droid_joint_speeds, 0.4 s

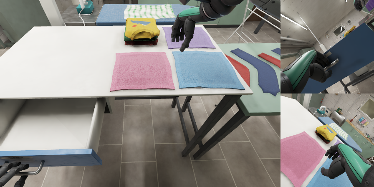R joints 89 50 -68 104 66 -70 40, 578 -136 1041, 6 10 -99, 96 26 8, 43, tips 15 18 124, 21 76 125, 4 75 126, -13 76 122, -28 78 110. L joints 35 99 -124 131 -96 -91 147, 218 347 830, 77 1 -64, -64 1 -77, 14, tips 16 -32 123, 22 -61 125, 5 -61 124, -13 -63 121, -27 -66 109. Torso joints 236. Base. Head 0 42. Camera 140 0 1284, 65 0 -76, 0 -100 0

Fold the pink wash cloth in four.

[0.00, 0.00, 0.00, 0.00, 0.00, 0.00, 0.00, 0.55, 0.000, 0.000, 0.000, 0.000, 0.000, 0.000, 0.000, 0.000, 0.000, 0.000, 0.000, 0.000, 0.000, 0.000, 0.000, 0.00, 0.00, 0.00, 0.00, 0.00, 0.00, 0.00, 0.73, -0.001, 0.012, 0.001, -0.002, -0.015, 0.001, -0.002, -0.015, 0.001, 0.000, -0.009, 0.000, 0.000, -0.007, 0.000, 0.000, 0.001, 0.000, -0.001, 0.00, 0.00]
